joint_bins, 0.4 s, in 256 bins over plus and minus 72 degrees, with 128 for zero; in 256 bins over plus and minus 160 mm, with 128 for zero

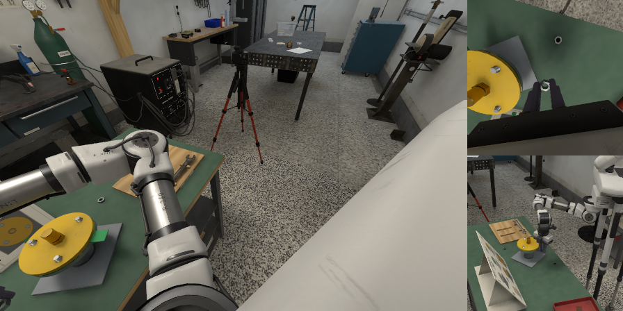R joints 16 96 -78 117 -79 98 -133, 545 290 132, -1 -1 -100, -83 55 0, 18. Torso joints 676. Base. Camera 237 -49 573, 59 -43 -68, -59 -81 0

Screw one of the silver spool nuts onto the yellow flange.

133 133 132 109 130 134 99 29 128 128 128 128
